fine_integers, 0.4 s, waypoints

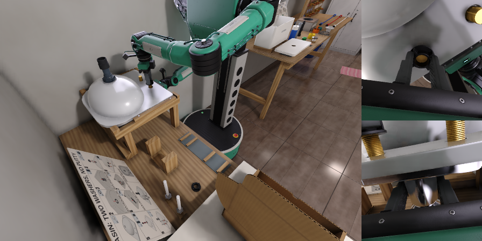R 514 -126 174, 99 8 12, 8 -100 -1, 44. L 506 -75 267, 0 0 -100, -74 -68 0, 26. Base. Camera 879 667 751, -43 -56 -70, -76 65 -5
51366,-12558,17359,-20447,-728,-22961,4422,50649,-7530,26731,-28754,12636,3,2596,0,0,0

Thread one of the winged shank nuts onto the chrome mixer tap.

51361,-12596,17847,-20343,-713,-23079,2481,50553,-7470,26621,-20179,24080,16,1970,2,2,-3
